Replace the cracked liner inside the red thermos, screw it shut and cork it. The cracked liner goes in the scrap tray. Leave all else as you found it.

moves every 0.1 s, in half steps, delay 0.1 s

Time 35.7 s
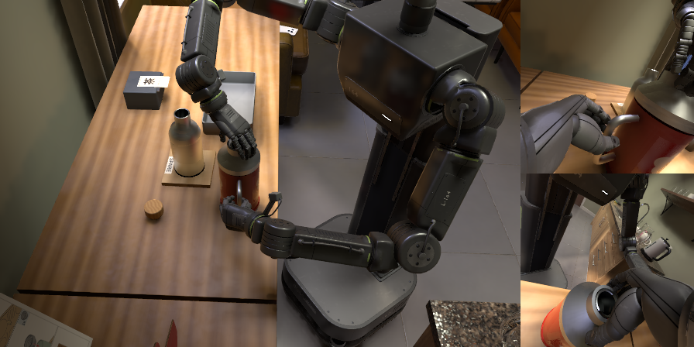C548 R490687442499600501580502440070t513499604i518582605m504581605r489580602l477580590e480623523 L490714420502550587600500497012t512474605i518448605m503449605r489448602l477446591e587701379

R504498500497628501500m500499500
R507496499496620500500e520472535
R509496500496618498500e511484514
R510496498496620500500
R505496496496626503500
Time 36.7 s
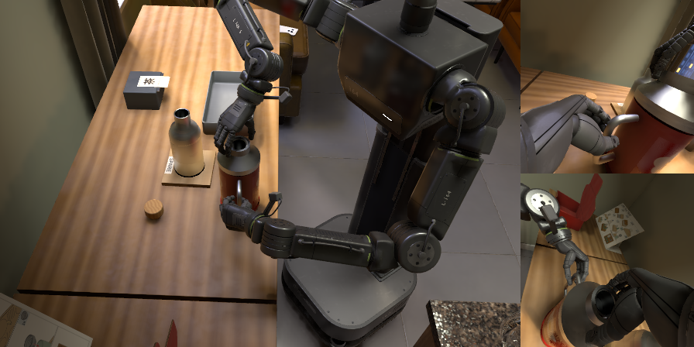C548 R491687442502600500422502437068t513499604i518579605m504579605r489579602l477580590e482616522 L490714420502550587600500497012t513473604i518448605m503449605r489448602l477446591e587701380

R501496498502644505500e580378316
R500496500503644506500e596394329
R500494500503644504500e595426351 Lt500500499
R500494500503644504500e585454375
R501496498501632503500e561480403
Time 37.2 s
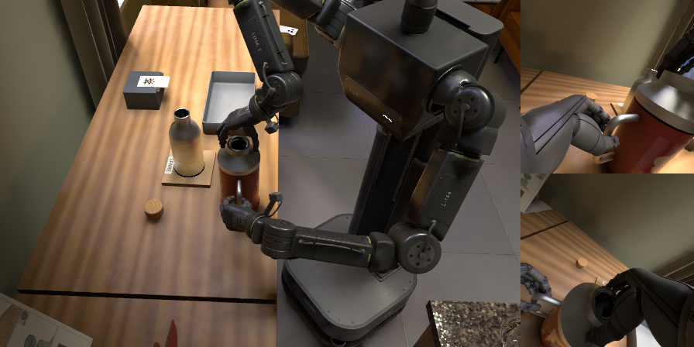C548 R491687441501600500405501530068t513499604i518579605m504579605r489579602l477580590e495595489 L490714420502550587600500497011t513473604i518448605m503449605r489448602l477446591e587701380

R501496498502614501500e541498429
R502498496500578500500 Lt500499501
R503498499500544500500
hold
hold
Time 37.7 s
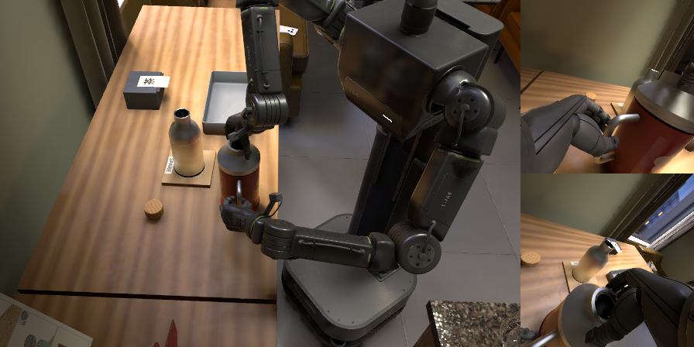C548 R491687441500600500448500585068t513499604i518579605m504579605r489579602l477580590e504593476 L490714420502550587600500497012t513473605i518448605m503449605r489448602l477446591e587701379

hold
Rt500502500m500499500r500498500l500499500
Rt500506500i500496500m500495500r500494500l500496502
Rl500497501
Rt500506500i500496500m500495500r500494500l500495502
Rt500506500i500496500m500495500r500495500l500492501
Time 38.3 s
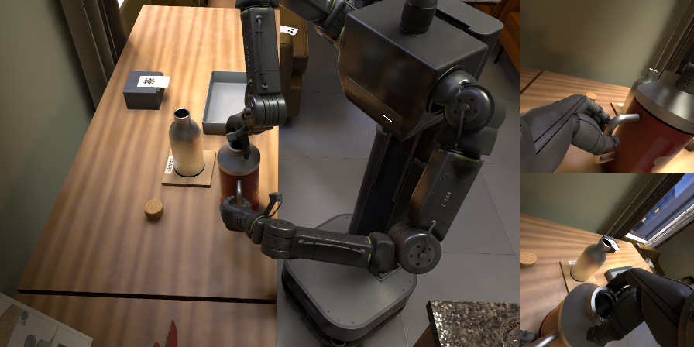C548 R491687441500600500450500587060t513503604i518576605m504576605r490575602l477577591e504593476 L490714420502550587600500497012t513473605i518448605m503449605r489448602l477446591e587701379

Rt500505500i500496500m500495500r500495500 Lt500499499
Rt500505500i500495500m499500500r500495500
Rt500502500i500499500m500499500r500498500
Rt501519498i500491500m500495500
Rt503535491i499482498m501489498
Rt504543485i499476496m500486497
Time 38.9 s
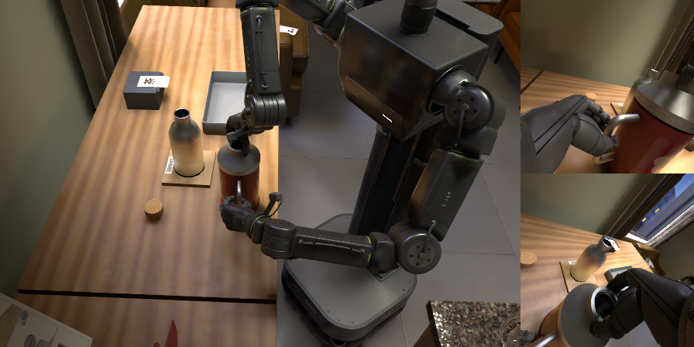C548 R491687441500600500450500587050t513510604i518573605m503573605r490568602l477569592e504593476 L490714420502550587600500497012t513473604i518448605m503449605r489448602l477446591e587701379

R501500503500480500500i499475496e506494501
R500502504500454500500t504542484i499473495m501483497r500497500l500498500
R500502504500418500500
R502504505500388500500e491482543
R502506505501368498500t503542484e462496573
